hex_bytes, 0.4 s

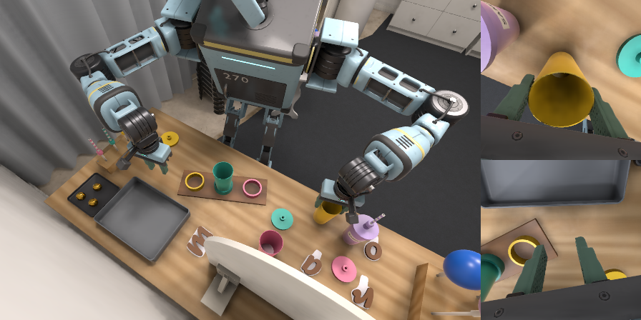R -237 678 402, 0 100 0, -94 0 34, 37. L 312 718 294, 0 100 1, -96 0 28, 66. Base. Camera 814, 3 84 54, 100 -4 0

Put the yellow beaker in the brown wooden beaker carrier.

998C2192B7FE80D888A948008008008008008006FB800800800
